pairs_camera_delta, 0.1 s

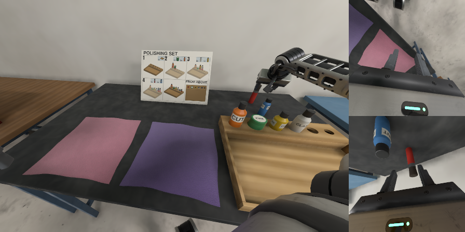R 465 -145 606, 28 27 92, -89 -28 35, 56. L -337 89 203, 0 78 63, -91 26 -32, 44. Base. Head -24 39. Camera 398, 0 -78 -63

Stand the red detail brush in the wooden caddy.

R: position x=-3 y=-9 z=+19 rotation rx=+0.0 ry=-1.2 rz=-0.9 | L: position x=+0 y=+0 z=+0 | base forward=+0 left=+0 turn_left=+0.0 | head pan=+0.1 tilt=+0.0
